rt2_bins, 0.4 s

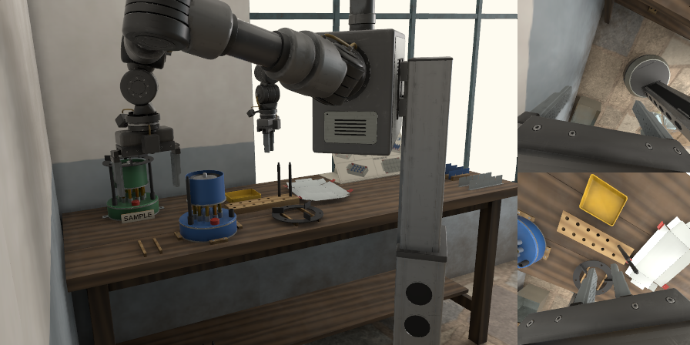R 456 -432 232, 0 0 -100, -8 -100 0, 26. L 431 401 321, 0 0 -100, -61 -79 0, 110. Base. Camera -123 1188 582, 35 -90 -25, -94 -35 -3

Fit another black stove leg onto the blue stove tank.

0 116 93 99 129 128 102 194 128 128 128 128 128 128 0 128 128 128
